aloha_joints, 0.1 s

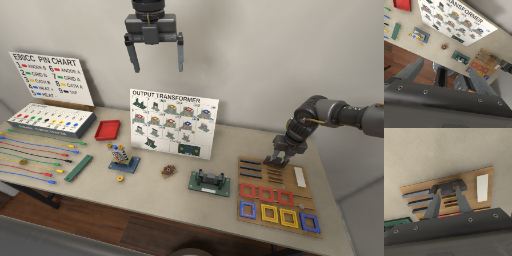R joints 89 23 -126 69 -54 11 -40, 604 -288 87, 0 0 -100, 0 -100 0, 38. L joints 138 17 -125 89 -73 46 169, 539 195 499, 0 0 -100, 24 -97 0, 110. Torso joints 840. Base. Camera 127 16 734, 65 13 -74, 20 -98 0
[2.408, 0.290, -2.186, 1.561, -1.269, 0.795, 2.952, 1.00, 1.546, 0.405, -2.207, 1.204, -0.950, 0.196, -0.702, 0.34, 0.840, 0.000, 0.000, 0.000]

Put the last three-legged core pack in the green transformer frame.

[2.408, 0.289, -2.186, 1.560, -1.269, 0.795, 2.952, 1.00, 1.500, 0.390, -2.214, 1.157, -0.921, 0.190, -0.718, 0.34, 0.840, 0.000, 0.000, 0.000]
